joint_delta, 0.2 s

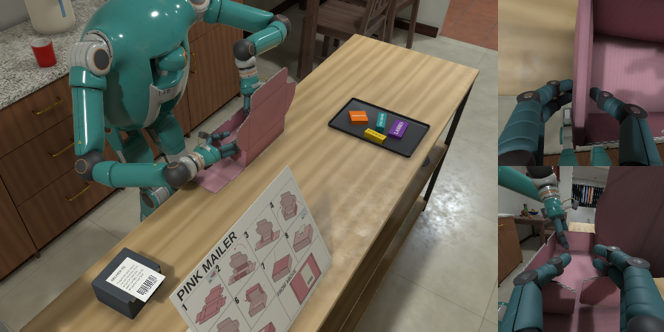R joints 35 38 -8 96 -59 66 -171, 479 -94 79, 8 100 -3, 99 -8 14, 32, tips 0 -23 145, 12 26 147, -12 25 146. L joints 75 54 -54 129 -122 91 -4, 444 98 27, 35 -14 -93, 1 -99 15, 22, tips 0 20 144, 12 -18 145, -12 -19 145. Torso joints 434. Base. Camera 1178 -984 995, -43 60 -68, 81 58 0

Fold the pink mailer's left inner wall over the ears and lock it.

R494493500493499503486505t500496500i500499500m500501501 L502498501499501499500481t500492498i500511498m500512496 B500500500
